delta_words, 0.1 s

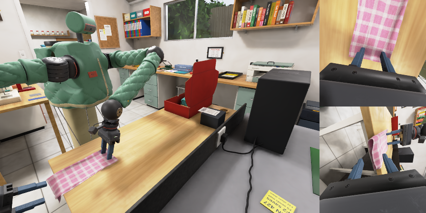R -425 468 350, 65 35 68, 24 -94 25, 56. L -254 452 527, -20 96 -21, -72 0 69, 46. Base. Camera 468, -1 39 92, 100 2 0

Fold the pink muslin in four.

R right 13 down 2 away 13 tipaway 1 L right 1 down 4 away 1 tipaway 0 B500500500
